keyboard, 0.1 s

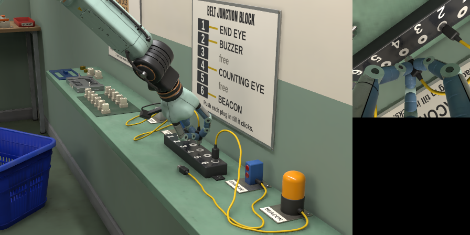R 51 433 1248, 41 82 39, 45 -56 69, 6, tips 0 -6 143, 13 5 145, -12 5 144. Base. Camera 509, 0 30 95, 100 0 0

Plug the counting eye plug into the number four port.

> d1 f1 i1 z2 thumb 0 -1 1 middle 1 0 0
